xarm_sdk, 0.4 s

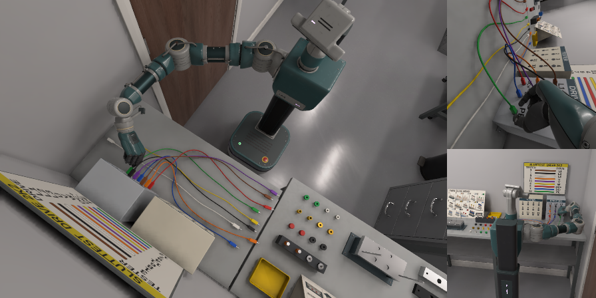R 690 -381 91, 67 -6 -74, 9 100 1, 10, tips 15 29 125, 15 64 125, 6 44 72, -10 40 65, -22 39 59. Base. Camera 704 -1 1003, -28 -11 -95, -55 84 6
arm.set_servo_cartesian([689.8, -381.5, 90.9, 179.6, 42.5, 174.6])
arm.set_gripper_position(89)
arm.move_thumb(15.1, 29.0, 124.6)
arm.move_index(15.1, 64.2, 125.3)
arm.move_middle(6.3, 43.9, 72.0)
arm.move_ring(-9.8, 40.5, 65.1)
arm.move_little(-21.6, 39.5, 58.9)
base.move(0.0, 0.0, 0.0)

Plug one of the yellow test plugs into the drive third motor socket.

arm.set_servo_cartesian([652.4, -405.4, 94.4, 179.5, 42.4, 152.2])
arm.move_thumb(14.9, 29.2, 124.6)
arm.move_index(14.6, 64.0, 125.7)
arm.move_middle(6.3, 44.0, 73.4)
arm.move_ring(-9.8, 40.3, 65.5)
arm.move_little(-21.4, 39.5, 59.0)
base.move(-0.2, 0.1, 0.0)
